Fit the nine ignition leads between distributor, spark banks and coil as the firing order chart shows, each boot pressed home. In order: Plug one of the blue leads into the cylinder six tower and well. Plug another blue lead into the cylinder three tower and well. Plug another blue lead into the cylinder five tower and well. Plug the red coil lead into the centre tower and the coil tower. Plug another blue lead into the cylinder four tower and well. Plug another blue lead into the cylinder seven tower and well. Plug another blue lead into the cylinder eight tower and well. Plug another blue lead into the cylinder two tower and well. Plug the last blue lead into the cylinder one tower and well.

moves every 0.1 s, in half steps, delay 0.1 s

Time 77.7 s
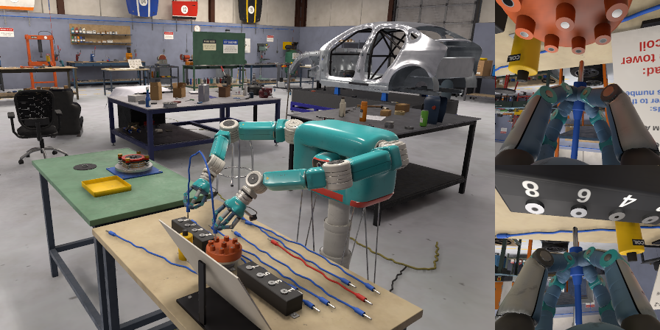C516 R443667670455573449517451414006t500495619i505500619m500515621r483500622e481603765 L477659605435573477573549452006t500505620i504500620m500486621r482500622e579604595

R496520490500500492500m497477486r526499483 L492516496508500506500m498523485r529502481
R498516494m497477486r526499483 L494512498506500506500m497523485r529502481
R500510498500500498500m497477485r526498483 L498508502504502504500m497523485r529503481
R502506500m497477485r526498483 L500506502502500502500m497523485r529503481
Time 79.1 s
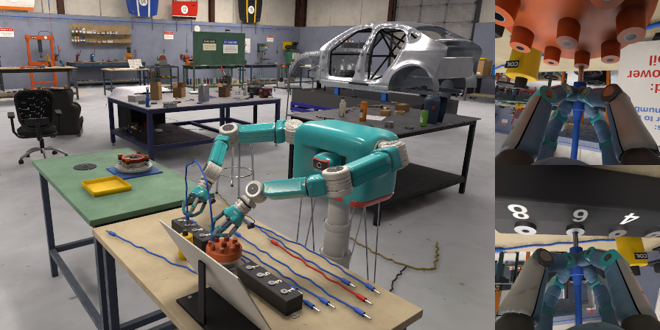C516 R443674668458575449515450414007t500495619i505500619m500515621r483500622e481607761 L475665605432571481570555455006t500505620i504500620m500486621r482500622e579610596

R502518502m496477485r526498483 L500516502m496523485r529504480
R500522502t500513490i479500483m496476483r528498481 L500522500t500485489i476500481m496525484r531504479
R500528502t500515488i476500479m496472480r531498477 L500528500t500482487i473500477m496528480r534503475
R500528500t500517486i473500476m496470477r534498474 L500526500t500480484i471500473m497531476r536503471
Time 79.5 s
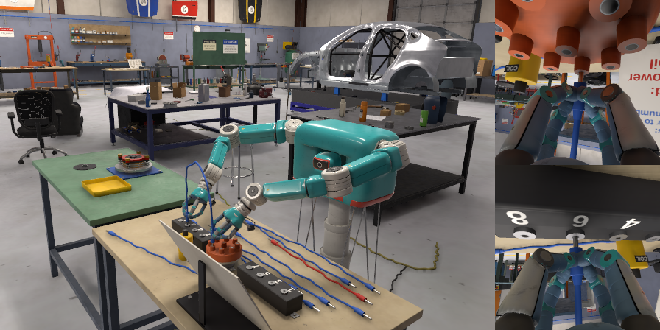C516 R442677668458575448516450415006t500495619i505500619m500515621r483500621e482609760 L474668605431570481570556455006t500505620i504500620m500486622r482500622e579611597

R498532500t500518485i472500474m496468475r535498472 L500532500t500479483i470500471m497532474r537503469
R498538500m496468475r535498472 L496538498m496532474r537503469
R496534500m496468475r535498472 L496536498m500533472r536500471
R498522500m496468475r534498473
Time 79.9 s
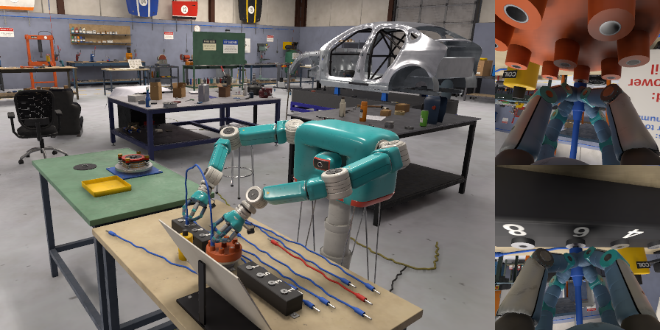C516 R443680668458574448516450415006t500496619i505500619m500515621r484500621e482611759 L474671605431570481569556455005t500505620i504500620m500486621r483500622e579613598

Rm500468474r533500474
hold
hold
hold
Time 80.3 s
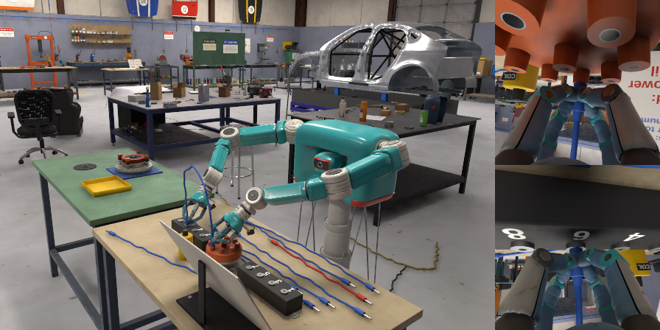C516 R443680668457574448516450415006t500496618i505500619m500515621r484500621e482612759 L474671605431570481569556455005t500505620i504500620m500486621r483500622e579614598

R500510500t500515488i475500479m500472479r530500479 L500510500t500482486i473500476m500530477r533500476
R500502502t500507496i488500493m500487493r514500493 L500500502t500492495i487500492m500514493r515500493
R500500502t500499500i501500500m500500501r500500501 L500498502t500501500i501500500m500499500r500500501
R502500502t500498500i502500500m500501500r498500500 Lt500502500i502500500m500498500r499500500
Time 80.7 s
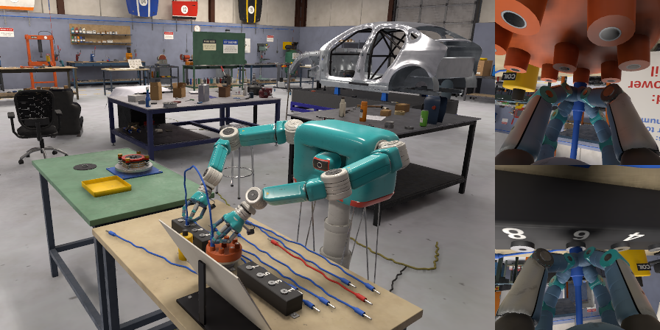C516 R443680668458575449516450415007t500495619i506500619m500516621r483500621e482611760 L475671605432571481570556455006t500506620i504500620m500486622r482500623e579613598

R502498502t500497500i503500500m500502500r498500500 L502496502t500502500i503500500m500497500r498500500
R502494504t500497499i503500499m500503499r498500499 L504492502t500503499i503500499m500497499r497500499
R508480512t500486502i514500502m500511500r489500500 L514480506t500513501i514500501m500489500r490500499
R519466521t500481503i519500503m500518501r483500501 L528468509t500519502i520500502m500481500r483500499
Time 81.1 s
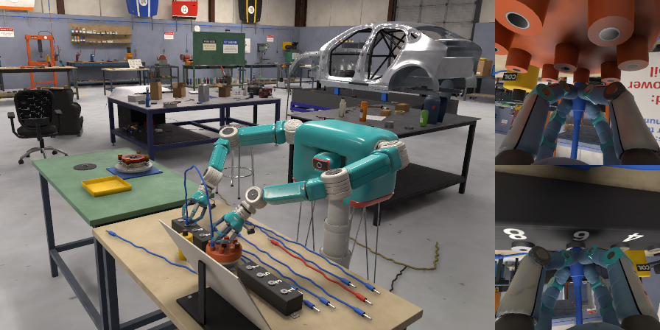C516 R443680668458575449515451414015t500491619i510500619m500519622r479500622e482610761 L475671605432571481570555455014t500510620i508500620m500482622r478500623e580612596

R527460529t500482503i518500503m500518501r487500501e501468534 L544462513t500518502i519500502m500485501r486500500
R535460537500498500500t500489502i512500502m500507501r495500501 L555462516i513500501m500493501r494500500
R549460547504496500500t500495501m500499501r502500501 L573462516500504496500t500505501i507500501m500500501r502500501e542464449
R564464554510492500500t500497501 L590464509498508492500i504500501r505500501e550458444
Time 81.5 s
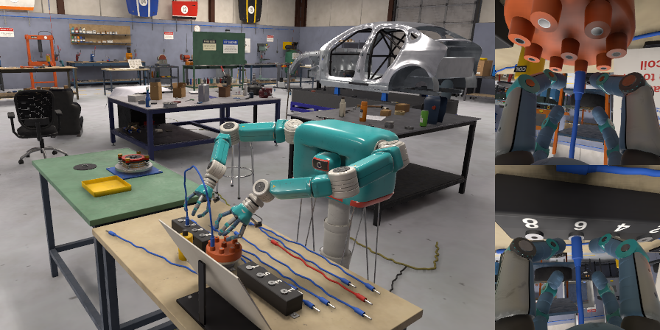C516 R449672675459575449516451414050t500472623i528500623m500535623r467500623e483603770 L485663608432571481570555455048t500529622i527500622m500468623r465500622e587606586

R563476532520482499500i502500500m500496500 L602480483493516482500e558454444
R558492502530474499500m500498500 L603498453489524470500
R551502482536468499500 L600510433487530464500
R547504479538468499500 L598512429487532462500
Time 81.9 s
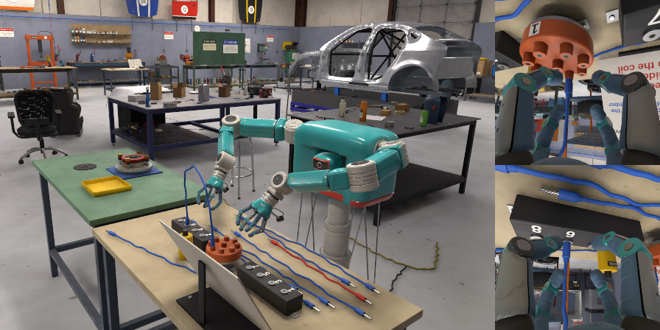C516 R462669680466583457529466411048t500470623i530500623m500531623r469500624e482597769 L506660602442580485571541442047t500530623i530500623m500469623r469500623e601596575

R547502481538468499500 L600512431487532462500
R547502481538468499500 L598510431487530462500
R547504481538468499500 L598512431487530462500
R547506479538468499500 L596512431487532462500
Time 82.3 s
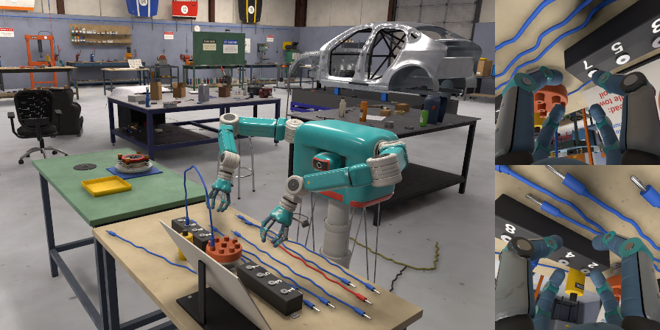C516 R472670676475594475550490414047t500470623i530500623m500531623r469500624e481594755 L528664587462592488563516424047t500530623i530500623m500469623r470500623e614590569

R547504481536468499500 L596512431487532462500e548478487
R547504481536468499500 L598512431487530462500e540480491
R547504481536468501500 L598512433485530462500
R547504479536468501500 L596512433487532462500
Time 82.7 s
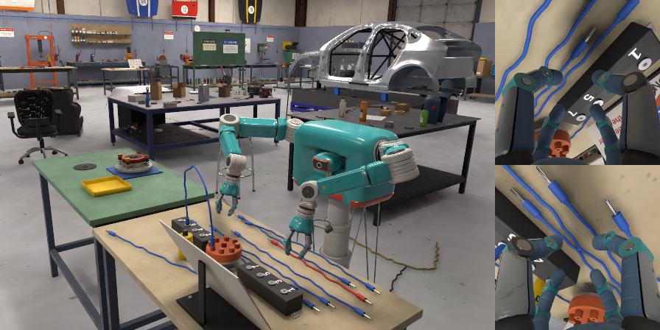C516 R482672672479598496569512429047t500470623i530500623m500531623r469500624e482593739 L549667572486598485545493411047t500530623i530500623m500469623r470500623e624586566

R547504479536470501500 L596512431487532462500
R547506481538470499500 L598514431487530462500
R547506481538468499500 L598514433485530464500e534496495
R545506481536468499500 L594514435487530464500e528494497
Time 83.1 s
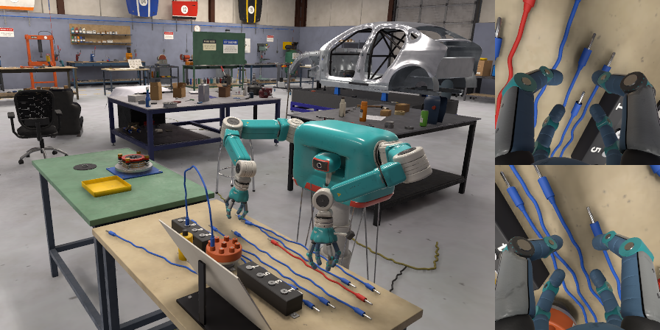C516 R492673668478596518584528453047t500470623i530500623m500531623r469500624e487594721 L570671557508597476519475405047t500530623i530500623m500469623r470500623e632585565

R536514489530472501500 L576518448489528468500e516502498
R522524495526476501500 L557526460489524472500e502512498
R506534504524480499500 L535536473489522474500e482520499
R498542508522482499500 L521542481491520476500e468524501
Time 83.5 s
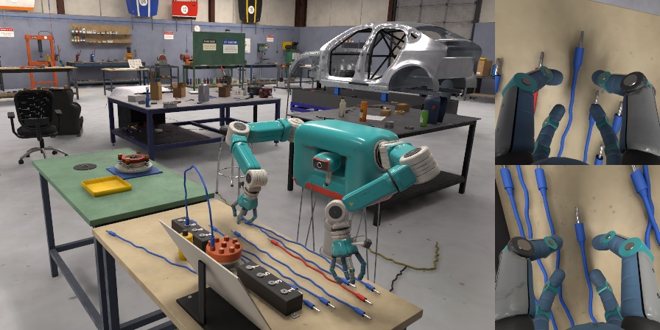C516 R498676666473591533590536475047t500470623i530500623m500531623r469500624e492596711 L585675546522591466496466406047t500530623i530500623m500469623r470500623e634586565

R494540510518484499500 L512540488491516482500
R496532510514486500500 L508532492494512486500
R498514506 L506516496496506492500
hold
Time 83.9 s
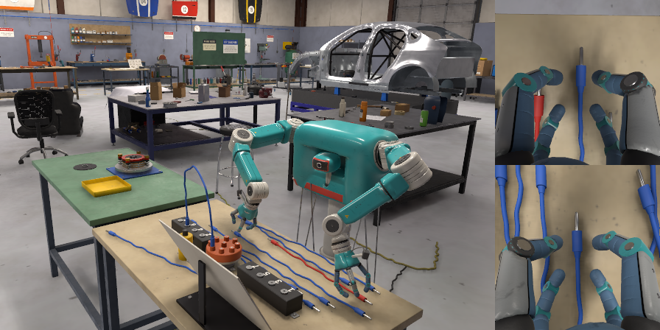C516 R497685668470585542593537492047t500470623i530500623m500531623r469500624e496603706 L588683543531585458479463410047t500530623i530500623m500469623r470500623e628591565

R502498502500500500500 L500498502500500500500
hold
hold
R494508508t500505500i496500500m500496500r505500500 L506508492t500495500i496500500m500504500r505500500
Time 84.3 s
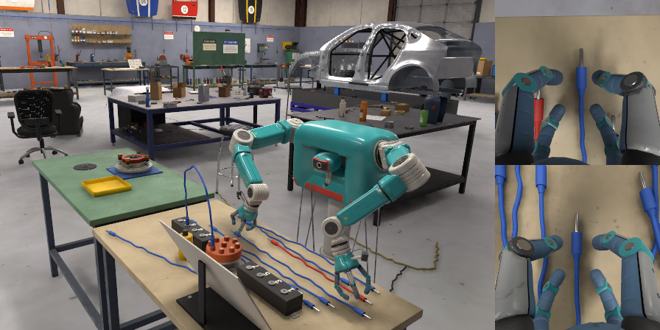C516 R497685668469585543593537493047t500470623i530500623m500531623r469500624e496603706 L588684543531585457478463410047t500530623i530500623m500469623r470500623e627592565

R488520516m500495500r506500499 L509518482i495500500m500505500r506500500
R487526520t500505500i496500500m500495500r506500499 L511526478500502500500t500495500i495500500
R489526518t500501500m500498500r502500500 L509526480t500499500i499500500m500501500r502500500
R492522514t500506498i492500498m500491497r509500497 L510524486t500494498i491500497m500508497r509500497
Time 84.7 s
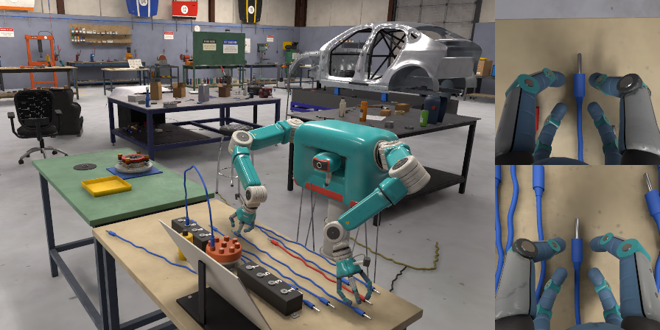C516 R495690671469585543593537493038t500475623i527500623m500526623r475500623e495607708 L590689539531585457477463410038t500525623i526500623m500474623r475500623e627595565

R496520508t500501500i497500500m500498500r501500500e502508498 L506520492t500499500i498500500m500502500r501500500
R498520506t500506498i493500498m500492498r507500498 L504520496t500495498i493500498m500506498r507500497
R498516504t500499501i501500501m500502501r497500501 L504518498t500502501i502500501m500499501r497500501
L504510500m500499501
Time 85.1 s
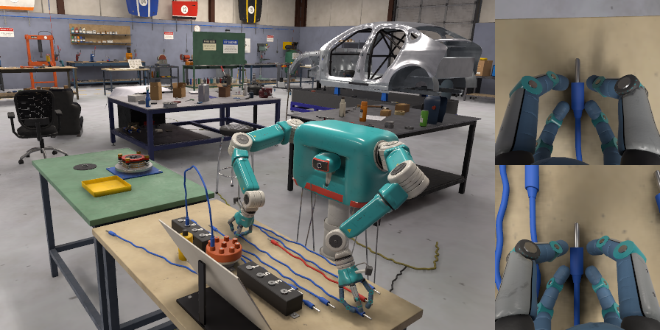C516 R494694673469585543593537493031t500477623i522500622m500522622r478500622e495608708 L590693537531585457477463410032t500522623i522500622m500477622r479500622e627598565

R500502502
Rm500505502r495500502 Lm500496502
Rt500499500m500506502 Lr495500502
Rt500504500i496500500m500501502r499500502 Lt500496500i497500500m500500502r500500502
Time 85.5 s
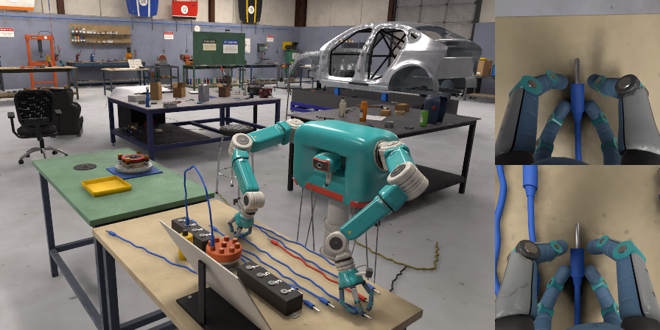C516 R494695673469585543593537493030t500477623i523500623m500520621r480500621e495609708 L591695537531585457477463410031t500524623i523500623m500479622r480500622e627599565

Rt500505500m500499502r501500502 Lt500495500i496500501m500501502r502500502
Rt500505500i495500500 Lt500495500i496500500m500502501r502500501
Rt500505500i495500500m500503501r497500501 Lt500495500i495500500m500501501r498500501
Rt500505500i495500500m500503501r497500501 L502502500t500495500i494500500m500498501
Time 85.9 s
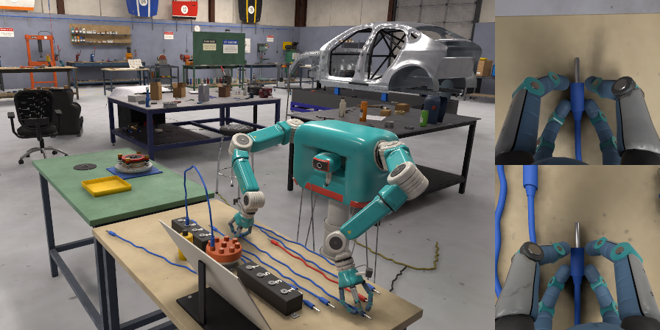C516 R494695673469585542593537493024t500481623i519500623m500519623r481500622e495609708 L590694537531585457477463410025t500519623i520500623m500481623r481500623e627598565

Rt500505500i495500500 Lt500495500
Rt500505500i495500500 Lt500495500i495500500
Rt500505500i495500500 Lt500495500i494500500
Rt500505500i495500500 Lt500495500i494500500
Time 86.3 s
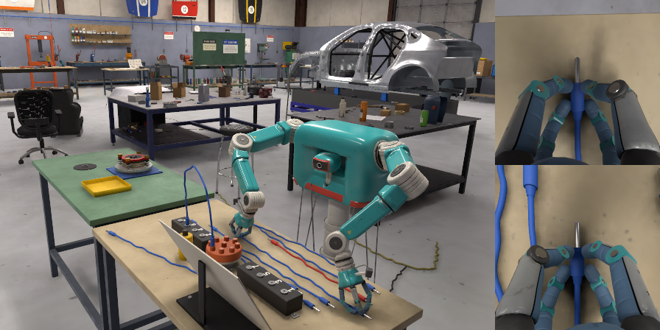C516 R494695673469585542593537493019t500487623i514500623m500519622r481500622e495609708 L590694537531585457477463410019t500513623i515500624m500481623r481500623e627599565

Rt500501499i499500499m500501501r499500501 Lt500498500i494500500
Rt500506496i491500495m500493497r507500497 Lt500494497i491500495m500508497r508500497
Rm500492497 Lt500494496i491500494r509500496
R502500502t500507496i490500495m500492497r508500497 L502500500i491500494
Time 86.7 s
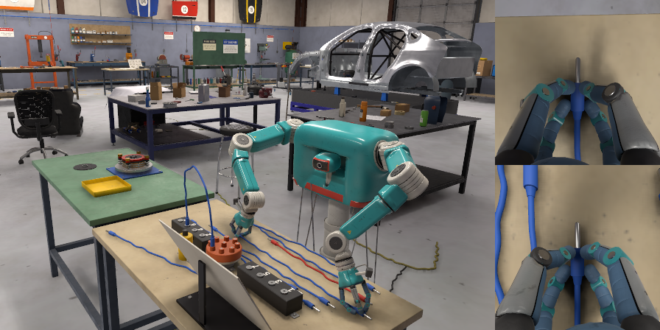C516 R494695673469585542593537493017t500488623i513500623m500519622r481500622e495609708 L591694537531585457477463410017t500511624i512500625m500481623r481500623e626599565

R502490500t500507497r507500498 L500488504r507500497
R504476496i490500495m500492497 L498476506t500494497i489500494m500508496r507500497
R506462492500502500500t500506498i491500496m500490496r509500497 L496462508500498500500i492500496m500510495r509500496
R510452492500506500500i492500496m500488495r511500495 L498452514500494502500t500496498m500512494r511500495
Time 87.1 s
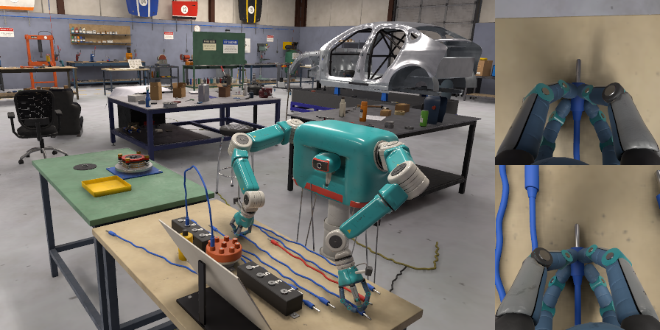C516 R494693672469585543593537493012t500492621i508500621m500518622r482500622e495606708 L590692537531585457477463410012t500508621i508500621m500482622r482500622e628596565

R512438494496514496500t500506497i491500496 L501438518504486504500t500495497i491500495
R514426500490522492500t500507496i490500494m500487494r513501494 L507428522512476506500t500494496i490500494m500512494r513499494
R514418510484528486500i489500493m500486493r514501493 L515422522518468509500t500493496i489500494m499514494r514499494e538452501
R515416518479532483500t500508495i488500492m500485492r515501492 L521420519524462513500t500493496i488500493m499515493r515500493
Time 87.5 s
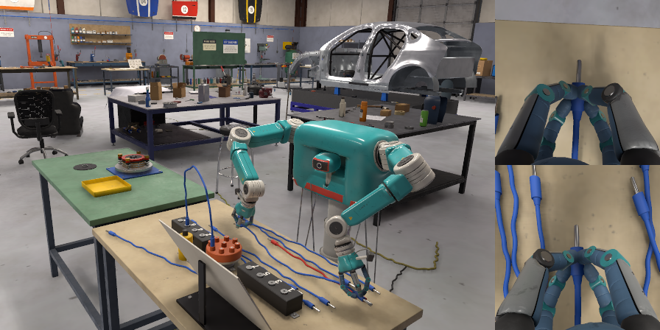C516 R496679671478588542592533480010t500493621i507500621m500517622r483500622e491598714 L591679541533588466490467406010t500507621i507500620m500483622r483500622e634587564

R508410514473534483500t500508495i487500492m500484492r516501492 L519414517527462519500t500492496i487500492m499516492r516500492
R504404504469532483500t500509494i487500491m500483491r517501491e474444573 L508404516527466525500t500492495i486500491m499517491r517500491
R494394486464524487500t500510494i486500491m500482490r518501490 L490394510523472531500t500491495i485500491m499518490r519500490
R485386470458518493500i484500490m500481490r519501490 L474388505519480537500t500491494i484500490r520500489
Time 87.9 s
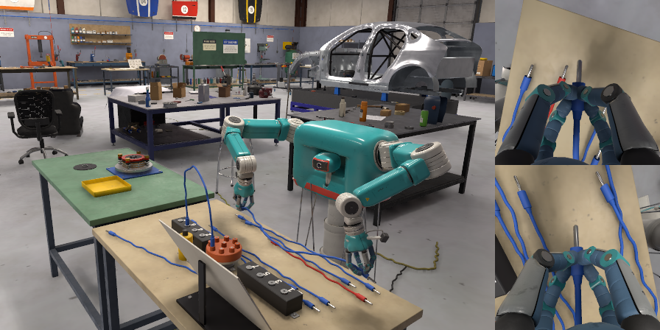C516 R498663673496596528588517456009t500494621i506500620m500517622r483500622e486589726 L593663545526596489517484403009t500506620i506500620m500483622r483500622e644581565

R477386459454512497500t500511493i483500489m500480489r520501489 L460388501515486542500t500490493i483500488m499520488r521500488
R473390453454508501500i482500488m500479488r521501488 L454392499511492544500t500489493m499521488r522500488e536472513
R470394447454508503500t500512492i481500487m500478487r522500487 L448396498509492546500t500489492i481500486m499522486r523500486e528476511
R472400441454510503500t500513491i480500486m500477486r524500486 L444402500507490546500t500488492m499523486r524500486e522484509
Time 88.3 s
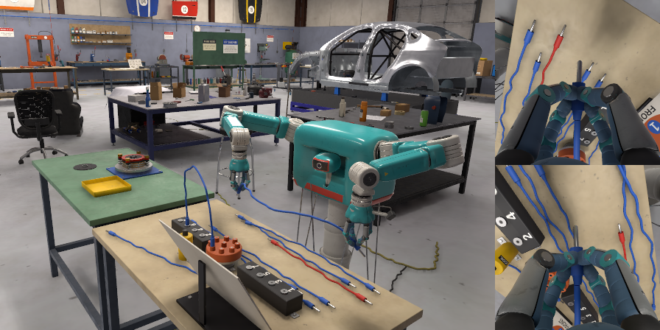C516 R493639663500600496583498445008t500494621i506500620m500516622r483500622e484579738 L585639546497600502529503404008t500505620i506500620m500484622r483500622e655574568

R474420431454516505500i480500485m500476485r525500485 L436422506507484546500t500487491i480500484m499523485r525500484e514492506
R478446423456522505500t500514490i479500484m500475484r526500484 L428450512507478544500i479500483m499524484r526500483
R485480414460528505500t500515489i478500483m500474483r526500483 L421488518505470540500t500486490i478500483m499525484
R491512408464534503500i477500482m500473482r527500482 L417524525505464536500i477500482m499526483r528500482
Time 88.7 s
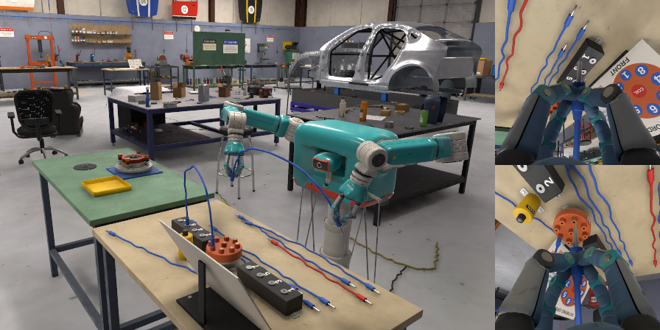C516 R487622648494593464577481439007t500495620i506500620m500516622r483500622e485576740 L570623547464593505536519409007t500505620i506500620m500484622r483500622e658572569

R497546408470538501500t500516488i476500481m500473481r528500481 L419556528505460530500t500485489m499526482r528500481
R501566412476540501500i475500480m500472480r529500480 L423578530505458524500t500484488i476500480m499528480r530500479
R505576416480540501500t500517487i475500479m499471479r530500479e520538421 L425588534505460520500i475500479m499529480e440516488
R508578418482538501500i474500478m499470478r531500478 L429588534505460518500t500483487i474500478m499529478r531500477e430524488
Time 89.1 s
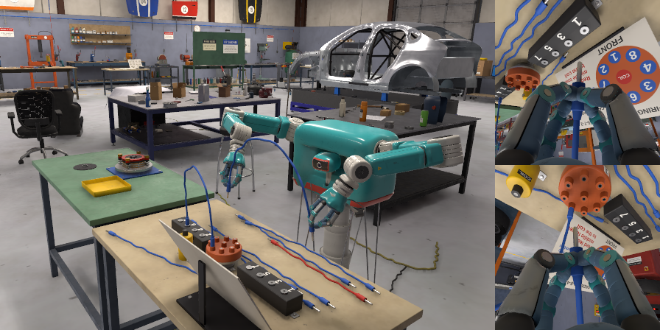C516 R486630628480583448559467426007t500495620i505500620m500516622r483500622e486582728 L552633552444583494556532423007t500505620i506500620m500484622r484500622e652576567

R508578420484538500500t500518486i473500477m499469477r532500477 L431586534504460516500t500483486i473500476m499530477r532500476e426548486
R506578424484538500500t500519485i472500475m499469476r532500476 L433588532504462516500t500482485m499531476r533500475
R500574434486536500500t500519484i472500474m499468474r533500474 L439580522504464516500i472500474m499532475r534500474
R492568450488530498500t500520484i471500473m499467474r534500474 L450568508504468512500t500481485i471500474m499532475r534500473
